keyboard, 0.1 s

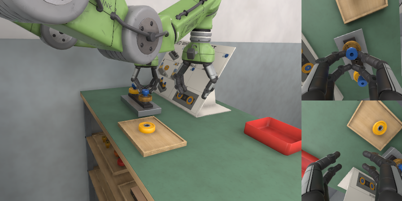R 144 184 624, 0 100 0, -90 0 44, 55, tips 18 -36 147, 18 35 147, -18 35 147, -18 -35 147. L -12 233 794, 0 100 0, -99 1 -12, 23, tips 18 19 147, 18 -20 146, -18 -7 143, -18 7 143. Base. Camera 323, 2 33 94, 100 -5 0

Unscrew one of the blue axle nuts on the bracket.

L> a4 s2 q13 x15 index 0 -2 1 middle 0 -1 1 ring 0 1 1
